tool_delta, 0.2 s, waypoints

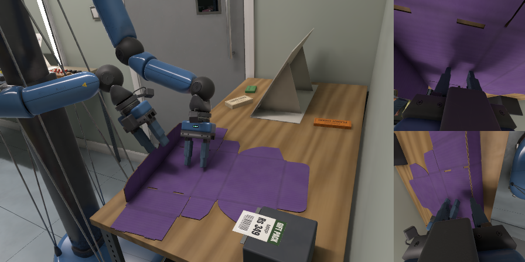R -158 411 713, 46 87 -19, -80 50 33, 50. L -55 491 723, -19 86 -47, 93 0 -37, 40. Base. Camera 513, -5 47 88, 99 10 0

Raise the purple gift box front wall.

R505505470501497505490 L504493473495505498500 B500500500
